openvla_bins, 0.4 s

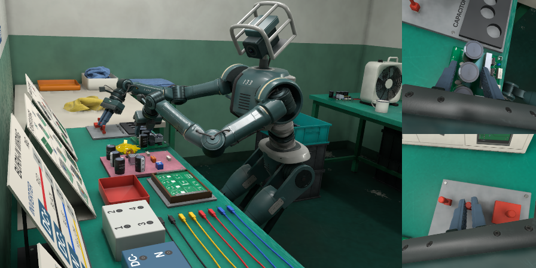R -449 -46 1761, -46 86 -22, -73 -22 64, 11. L -251 -12 1682, -34 58 74, 88 -9 47, 46. Base. Camera 528, 5 -96 -28

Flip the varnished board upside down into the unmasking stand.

128 128 128 128 128 128 0 128 129 128 128 128 128 15 128 128 128
